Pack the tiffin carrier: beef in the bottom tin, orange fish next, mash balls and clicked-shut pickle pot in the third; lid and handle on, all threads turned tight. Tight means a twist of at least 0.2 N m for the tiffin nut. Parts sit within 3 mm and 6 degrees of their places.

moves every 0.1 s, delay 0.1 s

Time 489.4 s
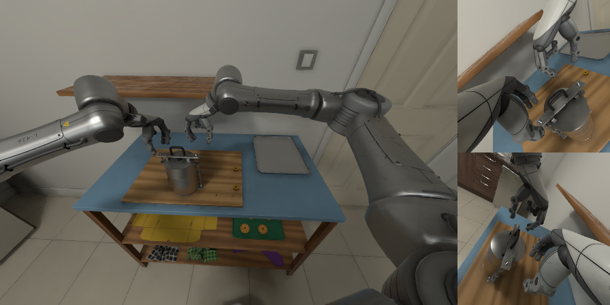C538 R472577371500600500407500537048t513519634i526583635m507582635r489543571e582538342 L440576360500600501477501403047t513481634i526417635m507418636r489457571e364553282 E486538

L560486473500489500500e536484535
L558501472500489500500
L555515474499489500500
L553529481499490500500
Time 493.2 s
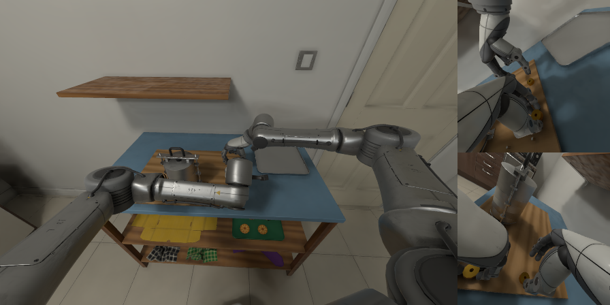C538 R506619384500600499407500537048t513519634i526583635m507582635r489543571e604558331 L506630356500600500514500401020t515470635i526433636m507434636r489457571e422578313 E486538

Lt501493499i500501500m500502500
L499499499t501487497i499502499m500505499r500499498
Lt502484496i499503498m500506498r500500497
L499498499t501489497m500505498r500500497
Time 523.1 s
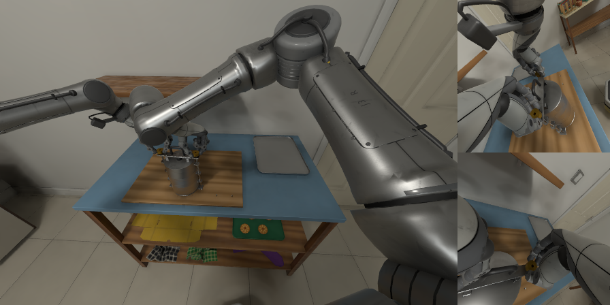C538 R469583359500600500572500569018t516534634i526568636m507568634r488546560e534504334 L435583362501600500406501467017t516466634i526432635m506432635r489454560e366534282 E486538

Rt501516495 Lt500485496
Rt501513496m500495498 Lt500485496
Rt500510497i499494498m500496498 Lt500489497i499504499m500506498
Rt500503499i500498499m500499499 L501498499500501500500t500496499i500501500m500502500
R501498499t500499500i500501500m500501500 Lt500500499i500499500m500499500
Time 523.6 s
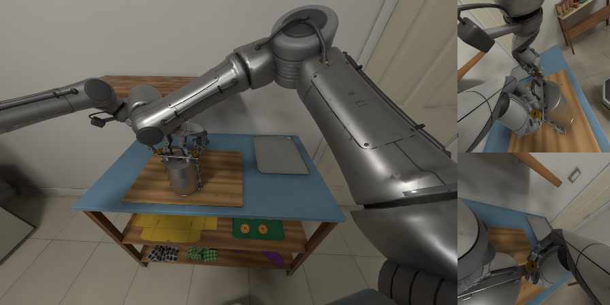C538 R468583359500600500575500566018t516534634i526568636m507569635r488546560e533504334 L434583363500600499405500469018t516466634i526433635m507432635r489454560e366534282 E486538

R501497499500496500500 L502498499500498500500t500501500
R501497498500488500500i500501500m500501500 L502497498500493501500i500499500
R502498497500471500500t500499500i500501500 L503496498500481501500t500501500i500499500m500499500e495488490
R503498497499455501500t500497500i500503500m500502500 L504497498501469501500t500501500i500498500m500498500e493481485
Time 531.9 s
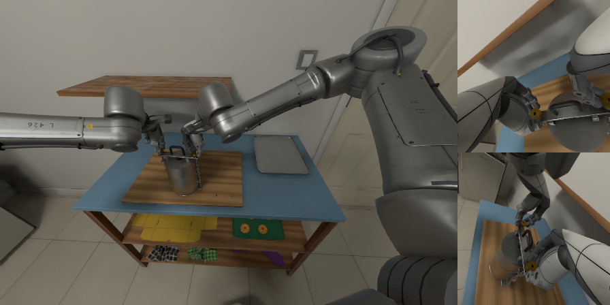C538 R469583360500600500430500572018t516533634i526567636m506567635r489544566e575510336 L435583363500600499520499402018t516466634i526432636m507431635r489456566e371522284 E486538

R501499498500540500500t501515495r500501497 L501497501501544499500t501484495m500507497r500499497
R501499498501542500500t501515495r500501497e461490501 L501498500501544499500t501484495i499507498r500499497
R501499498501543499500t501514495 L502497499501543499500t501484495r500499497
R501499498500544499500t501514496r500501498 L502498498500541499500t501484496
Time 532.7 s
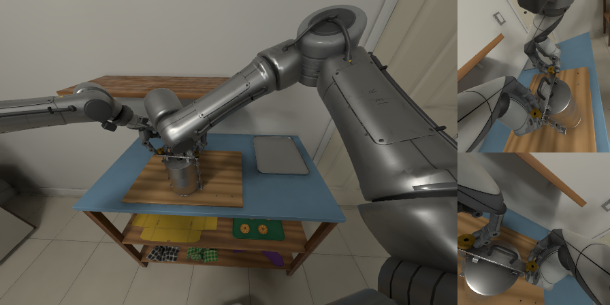C538 R469584359500600500541500591017t516533634i526567635m506567635r489546560e545504336 L435584363500600500418500442018t516466634i526432635m507431635r489454560e365524277 E486538

R500499500500539500500t500515495 L501500499500529500500t501484495
R501499499500525500500t500515495 L501499499500518500500t501485495
R501499499500510499500t500515495 L501499499499507500500t501485495
Rt500515496 Lt501485495
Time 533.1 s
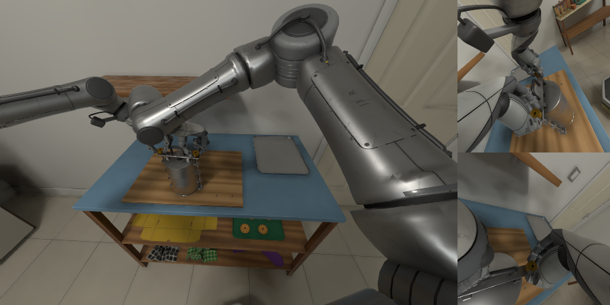C538 R469584359500600500576500564017t516533634i526567635m506567635r489547560e533504333 L435583363501600500404501473018t516466634i526432635m507431635r488454560e367530282 E486538

Rt500515496 Lt501485495
R501499499500500501500t500511497i499494498m500495498 Lt500488496i499505498m500505498
R501499499500501501500t500504499i500498499m500498499 L502499498500501501500t500496499i500502499m500502499
R501498499500500500500t500499500i500501500m500501500 L502498498t500501500i500499500m500499500
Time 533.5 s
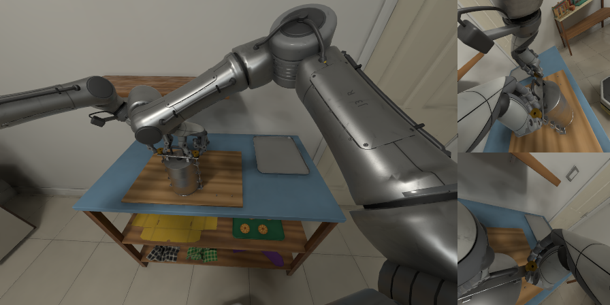C538 R469584359501600500577499564018t516533634i526567635m506567635r489547560e532504333 L434583363501600499404500473018t516466634i526432635m507431635r488454560e368531283 E486538

R501498498500495500500 L502497498500498500500
R501498498500487500500t500499500i500501500m500501500 L502497498501493500500t500501500i500499500m500499500
R501498497500471500500i500501500 L503497498501481500500i500499500m500499500e496487491
R502498497500455500500t500497500i500502500m500502500 L504497498500469501500t500502500i500497500m500497500
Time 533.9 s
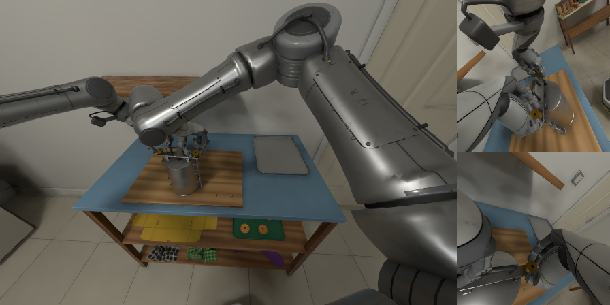C538 R469583359501600500568499573022t515532634i526569636m506569636r489547560e534503333 L435583363500600500406500467022t515468634i526431635m507429635r488454560e367530282 E486538

R503498497499450501500t500498500 L504496499500460501500t500502500e498470484
R504499499499451501500m500501499e548506507 L503497501500455500500m500499500e501472487
R503499501500453501500i499500499e548509505 L501498501501453499500t500501500m500501500r500501501
R501499502500452501500 L500499500501452499500r500502504e501499501
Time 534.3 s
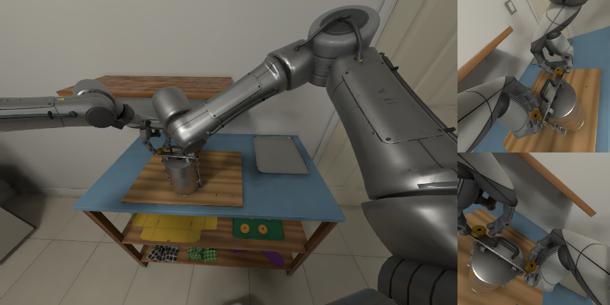C538 R469583359501600500505500600026t515530634i526572636m506571635r489547560e550504336 L435582363500600498440499420026t515470634i526428635m507427635r488454560e365519276 E486538

R500499501499451501500 L499499500501451500500
R501499501499449501500r500499502e545515500 L499500499501447501500r501501505
R502499501499450501500r500498505 L501501498500444501500r501501505
R502500501499456502500m501501500r500499506 L502501498500444501500r501501506
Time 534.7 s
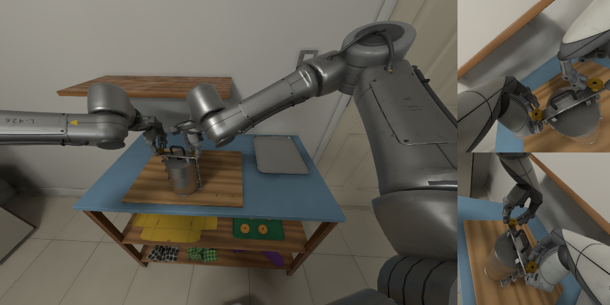C538 R469583359502600500439501579026t515530634i525572635m506572635r489546561e569508337 L434582363501600499508499400026t515470634i526428635m507428635r489456565e368518278 E486538

R501502500499466502500r500499506 L502502499500450501500e535493534
R501501500500481502500r500499505 L501501499501469502500r500500503
R500500499500493501500r500498504 L500500499500488502500
Rr500499503
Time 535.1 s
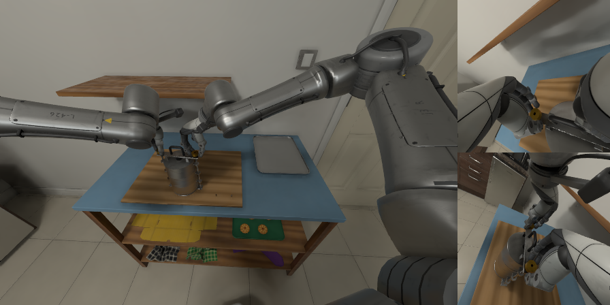C538 R469584359500600501412500548026t515530634i525572635m507572635r489544569e576511335 L435583363501600500561500420026t515470634i526428635m507428635r490457571e378515289 E486538

L500499498
hold
hold
hold
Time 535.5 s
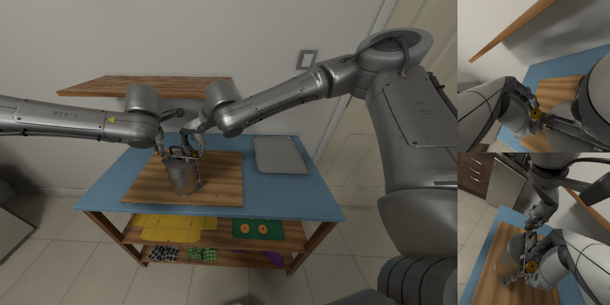C538 R469583359500600500412500548026t515530634i525572635m507572635r489544571e577511336 L435583363500600499561499421026t515470634i526428635m507428635r489457571e379515290 E486538

Ri500502500 Lt500499500
R501498499t500503500i500498500m500497500 L500499499501500500500t501496500i500504500m500504500
Rt501504500m500496500 L500498499t501495500i500505500m500505500
Rm500496500 L501499499t501495500m500505500
R500500499t501504500i500497500m500496500 L501500499t500499500i499501500m500501500
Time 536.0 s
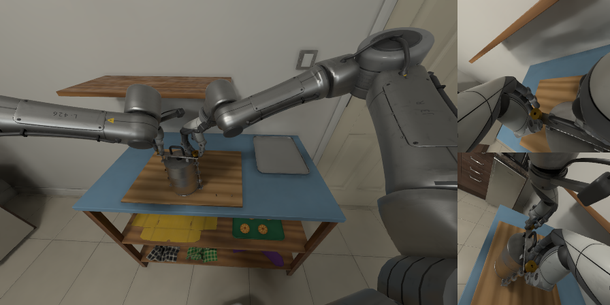C538 R469583359500600500412500548024t515531634i525571635m507571635r489544571e577511336 L435583363500600500561500421022t515468634i526430635m507429635r489457571e379515290 E486538

R501500499500501500500t500501500i500501500m499500500 L501500499t501493498i499503499m500504498r500500499
Rt500506498i500499500m500498499r500500499 L501500499500501500500t501487496i499506498m499506497r500500497
R501500499500502500500t501512496i500496499m500495498r500500497 L501500499500502500500t501484495i499508498m499508497
R500500499500504500500t501515495i499493498m500493497 L500499499500505500500t501485495r500500497
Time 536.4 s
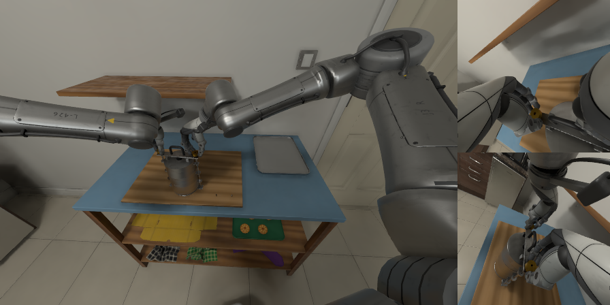C538 R469583360500600500413500549020t516533634i525571635m507569635r489544570e577511336 L435583363500600500560500420019t516466634i526431635m507431635r489457569e379515290 E486538

R499499499500510500500t501513496r500500497e494499501 L500498499500517500500t501485496i499508498m500508497r500500497
R499498499500516500500t501513496i499493498r500500497 L500498499500530500500t500490497i499506498m500506498r500500497
R499498498500525500500t501514496r500500497 L499498499500538500500t500490497r500500497
R499498498500532500500t501514496r500500497 L499498500501541499500t500490497r500499497e477507477
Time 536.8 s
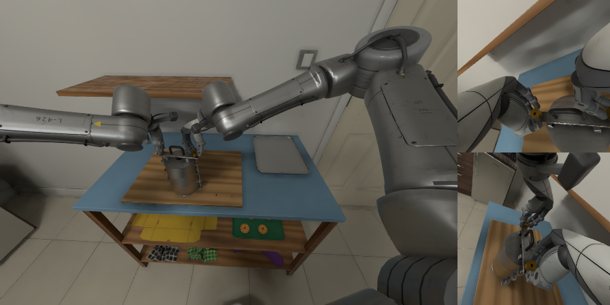C538 R469583360500600500422501563018t516534634i526569635m507567634r489544566e576510336 L435583363500600500534500406018t516466634i526432635m506431635r490457565e374517286 E486538

R499498498500537500500t501514496r500501497 L500497501501543499500t500488497r500499497
R499498498501540500500t501514496r500501497e466491503 L500497500501544499500t501485496m500507498r500499497
R500499499501542499500t501514496m500496499r500501497 L501497500500543499500t501484495i499507498m500507497
R500499498501543499500t501514496e455488499 L502497499501543500500t501484495m500508497r500499498
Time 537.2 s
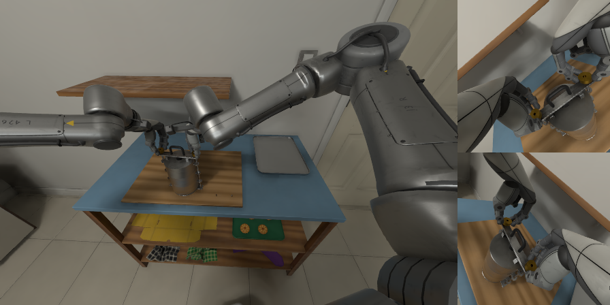C538 R469584359500600499465500594018t516534634i526569635m507567634r489545563e567509337 L435584364500600500474500403018t516466634i526432635m506431636r489455562e366519277 E486538

R500498499500544499500t501514496r500501498 L502498499501541500500t500484495r499498499
R500499499500544499500t501514496 L502498498501539500500t500484495
R499499499501544499500t501514496r499502499e453495495 L502499498500537500500t500484495i499505499
R499498499501543499500t501514496 L502499499500535500500t500484495
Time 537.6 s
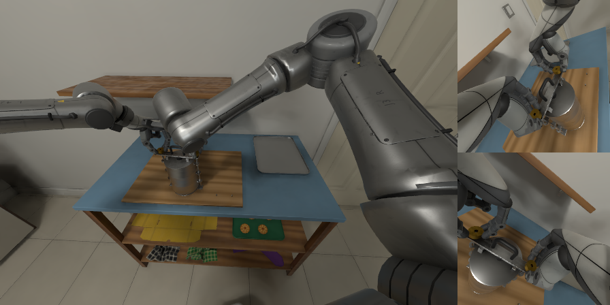C538 R469584359500600499526501597018t516534634i526569635m507567635r489546560e550505337 L435583363500600501426500433018t516466634i526433635m506431635r489454560e365519276 E486538

R499499500500543499500t501514496 L501499499500533500500t500484495
R500499501500540499500t500514496 L501499500499529500500t500484495
R500499501500525499500t500514496 L501500499499518501500t500484495
R500499500501510500500t500514496 Lt500484495
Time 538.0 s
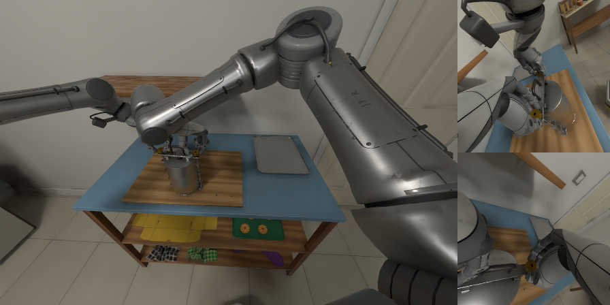C538 R469583359500600499571500571018t516534634i526569635m507567635r488547560e535504335 L435583364501600501406501467018t516466634i526433635m506432635r489453560e367527282 E486538

R501499499t500514496m500495498 L502499498500502501500t500484495
R501500499500500500500t500513496 Lt500484495
Rt500513496i498493498 Lt499486496m501507497
R500499500t500513496 Lt499484495
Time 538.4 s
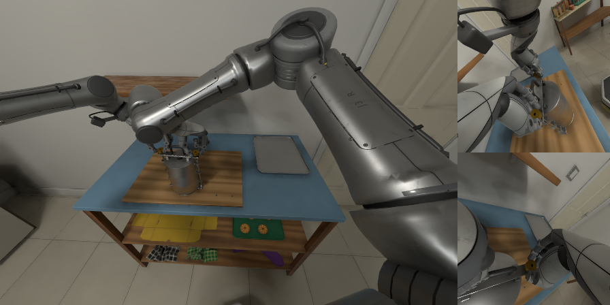C538 R469583359500600500577500564018t516535634i526570635m507567635r488547560e533505334 L435583363501600501404501473018t516466634i526433635m506432635r489453560e368528283 E486538

Rt500510498i499494499m500496499 Lt499488497i499504499m500506498
Rt500503499i500498499m500499499 Lt500496499i500501499m499502499
R500498500t500499500i501500500m500501500 L501498499t500501500i500499500m499500500
R500498499500496501500i500501500 L501498499500498500500m500499500
R500497498500488501500i500501500m500501500e508497501 L502497499500494500500i500499500m500499500
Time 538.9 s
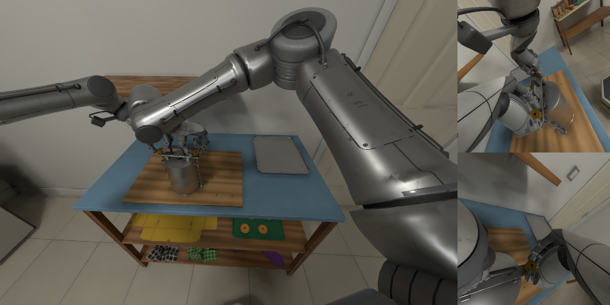C538 R469583359501600500577500564020t516533634i526570635m506568635r488547560e532505334 L435583363500600501404500473020t516468634i526432635m506431636r489453560e368528283 E486538

R501497497500470500500t500499500i500501500m500501500 L503497498500481501500t500500499i500499500m500499500
R502497497500455500500i500501500 L504497498500468501500t500502500i500497500m500497500e497475486
R503499497500451501500 L504497498500461500500t500503500e500466484
R503499499500455501500m500499499 L503497500500459500500
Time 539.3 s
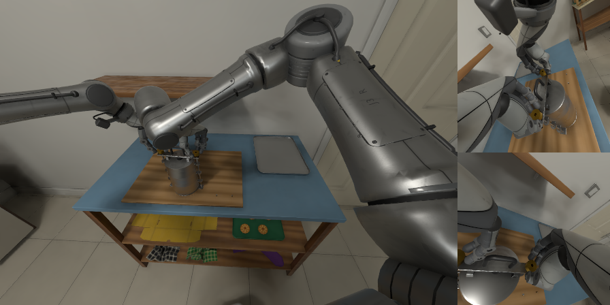C538 R469583359501600500547500588023t516532634i526573635m506571635r488547560e542504335 L435583363499600500413499450023t515469634i526431635m506429636r489453560e367523279 E486538

R502499500500456501500i500499499e544508505 L502498500500457500500t500501500
R501499501500456501500m500498499 L500499500501455499500r500501503e499504500
R501499501499455501500 L498499501502454499500m500501500r501503507e498517507
R500499501499452501500 L498501500501449500500i499499500r501503507
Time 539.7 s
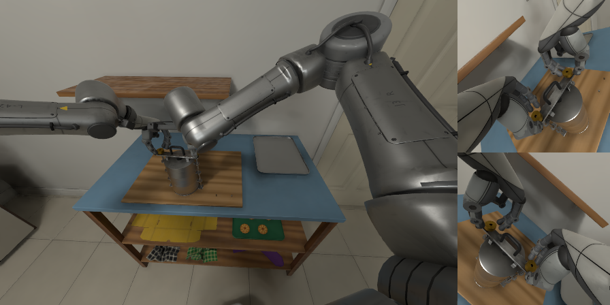C538 R469583359501600500484500599024t516532634i526573635m506571635r488547560e559506337 L435582364500600499458499409027t515471634i526429635m506427636r489454561e367514275 E486538

R500499501499449501500e539513499 L500500498500445500500r500501507
R502501500500454501500i500499501 L502502497500444501500m501500500r500500504
R503502499500462502500i500498501m501498500 L503502498501447501500r500500503
R502502499499477502500i500498500 L502502498501463502500e529495527
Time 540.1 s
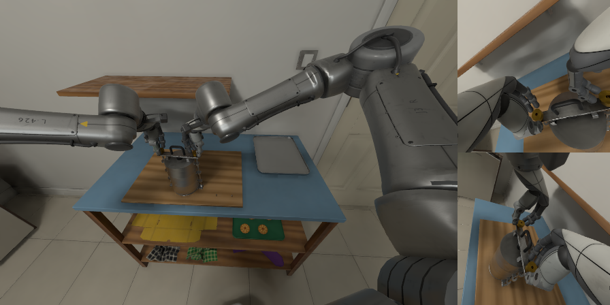C538 R469583360501600500430501571024t515531634i526573634m506570635r488547560e574510336 L434583363501600500522499402027t515471634i525428635m506428636r489456569e372516283 E486538

R500501500499491501500 L501501499500483502500
Rm500498499 L499499498
R499499498500500500500
L500499498
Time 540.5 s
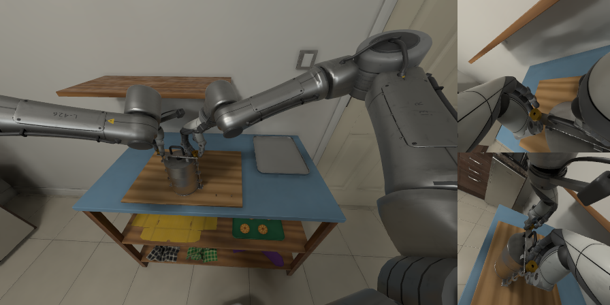C538 R469584359500600500413500549022t515531634i526570635m507569635r488547560e577511336 L435584363500600501561500421027t515471634i525428635m507428636r489457571e379515290 E486538

hold
hold
hold
R501498498t500502501i500499501m500501501r501496511 Lt501497500i500503500m500504500
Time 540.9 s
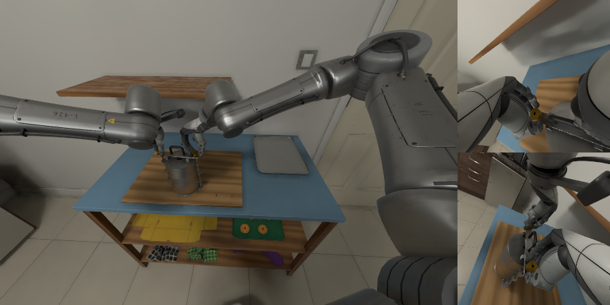C538 R469584360500600500413500549022t515531634i526570635m507570635r488547560e577511336 L435584363500600500560500420027t515471634i525428635m507428636r489457571e380515290 E486538

Rt501504501i500497501 Lt501495500i500505500m500506500
R501499499 L501499499500501499500t501495500i500505500m500506499
Rt501504500i500494500r500500503 Lt501496500i500501500m500501499
R500500499500501500500t501507498i499497499m500496499 L501500499t500499500i500502500m500503499
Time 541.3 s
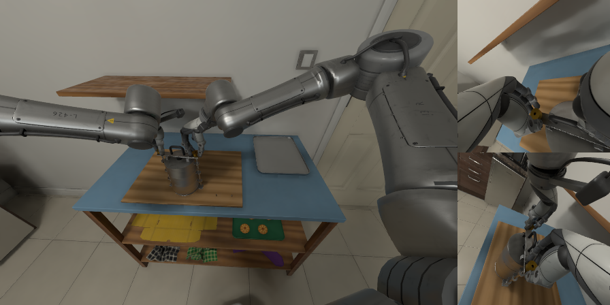C538 R469583359500600500413500549021t516533635i526569636m507571636r489543570e577511336 L435584363500600500560500420021t516468634i526431636m507431636r489457571e379515290 E486538

Rt501513496i499495498m500494498r500501497 Lt500494498i499504499m499506498r500500499
R501500499500502500500t501513496r500500497 L501499499500502500500t501488496i499508498m499509497r500500497
R501500499500504500500t501514496i499494498m499494498r500500497 L501499499500505500500t501485495i499509497m499510496
R500499499500510500500t501513496i499493498r500500497 L500499499500517500500t501486495r500500497
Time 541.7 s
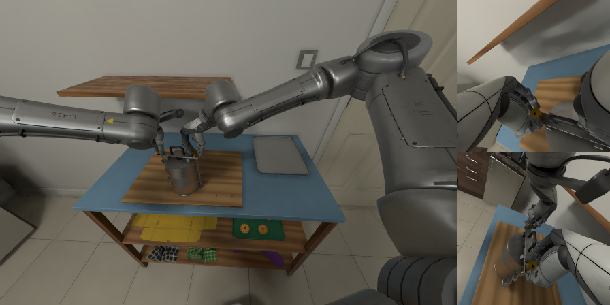C538 R469584360500600500414500551018t516535635i526568635m507570635r489544568e577511336 L435584363500600500558500419018t516466634i526432636m506432636r489457569e379515289 E486538

R500498499500517500500t501513496r500500497e491499502 L500498499500529500500t501486496r500500497
R499499499501525500500t501513496m500494498r500500497 L500498499500538500500t501486496r500500497
R500499499501531499500t501514496r500501497 L500497499500541500500t501486496r500500497e477507477
R500499499500536499500t501515496i498493498m500494498r500501497 L500497500501543499500t501485496r500499497
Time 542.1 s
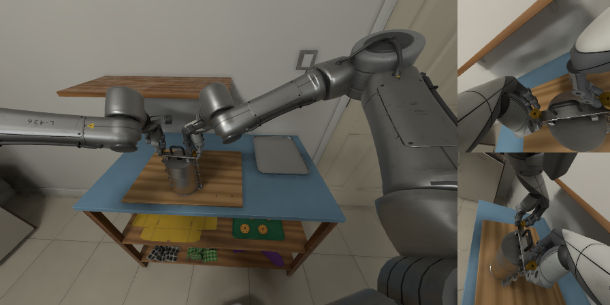C538 R469584360500600500427500569018t516535635i526568635m506569635r489544565e575511337 L435584363500600499526499404017t516466634i526433635m506432635r489456566e372517284 E486538

R501499499500540500500t501517495i498492498m500493498r500501497e466491502 L500497501501543499500t501485496r500499497
R501499498501542500500t501518494m500493497 L501497500501543499500t501485496r500499497
R501499498501543499500t501518494i498491497r500501498 L502497499500543499500t501485495r500499498
R501499498500544499500t501517495m500492497e453490498 L502498499500541499500t500485495
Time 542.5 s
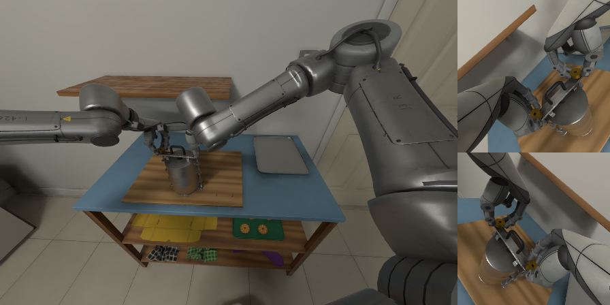C538 R469583359499600500481500598017t516535634i526568636m507569635r489545561e563508337 L435584364500600500459500409017t516466634i526433635m506433635r489455562e366519276 E486538

R501499498500544499500t501517495r500502499 L502498498501538500500t500485495r500498499
R501499498500543499500t501517494 L502498498501537500500t500485495
R500499498500543499500t501517494e457499495 L502498498500535500500t500485496
R500499499500542499500t501517494 L501499499500533500500t500485496
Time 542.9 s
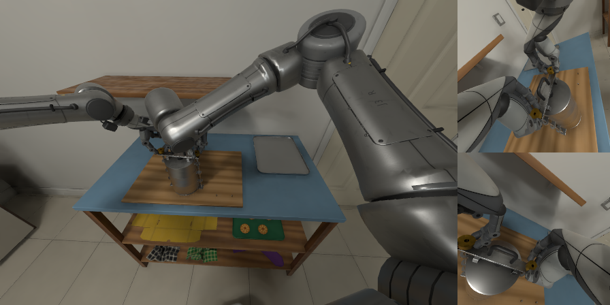C538 R469584359499600500535500594017t516535635i526568635m507569635r489547560e546505336 L435584363500600500421500438017t516466634i526433635m506433635r489453561e366521277 E486538

R501500500500539499500t501517495e463498492 L500499499500529500500t500485495
R501499499500525499500t501517495 L500499499500518500500t500485495m501508497
Rt501517495 Lt500485495
Rt501517495 Lt500485496
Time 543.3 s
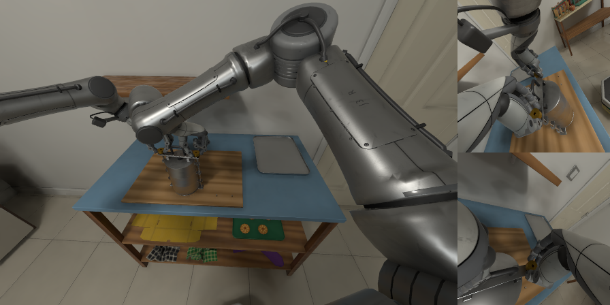C538 R469584359500600500578500563017t516535634i526568635m507569635r489547560e533503333 L435584363501600500404501474017t516466634i526433635m507432636r489453560e368528283 E486538

R502499498500500500500t501517495 Lt500486496
Rt500517495 L501499498t500485496
Rt500517495 Lt500485496
Rt500513496i499493498m500495498 Lt500489497i499505499m500507498
Rt500504499i500498500m500498500 L501498499500501500500t500496499i500502499m500502499
R502498499t500499500i500501500m500501500 Lt500501500i500499500m500500499
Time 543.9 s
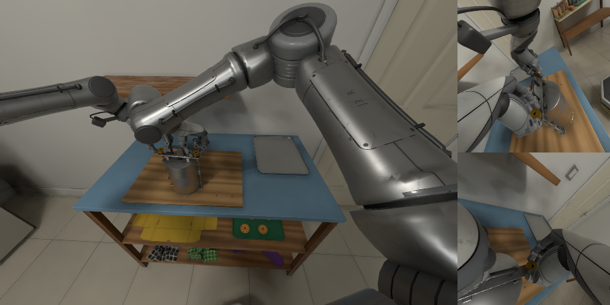C538 R469584359501600500578500563018t516535635i526568635m507569635r489547560e532503333 L435584363501600500404501474018t516466634i526433635m507432636r489453560e368528283 E486538

R501498499500495500500 L502498498500499501500m500500499
R501498498500487500500t500499500i499501500 L502497498500494501500t500501500m500499500
R502497497500471501500m500501500e522497503 L503496497500481501500t500501500i500499500e497487491
R502498497500456501500t500497500i500502500m500503500 L504496498500468500500t500502500i500497500m500498500e496475484
